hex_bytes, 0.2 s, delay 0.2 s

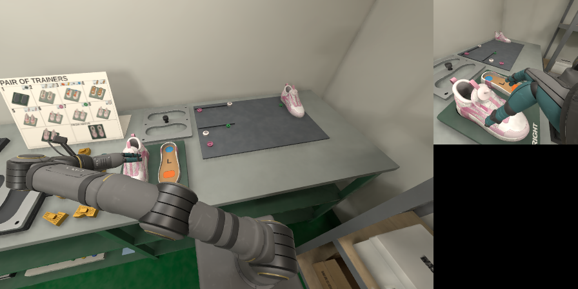R -311 434 323, -12 80 58, 98 1 19, 81, tips 13 -9 104, 18 87 105, 3 88 105. Base. Head -12 48. Camera 1390, 0 74 67, 100 0 0

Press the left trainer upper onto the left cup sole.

7FF7EC806800800800000800800800800800800800800800800735800800800
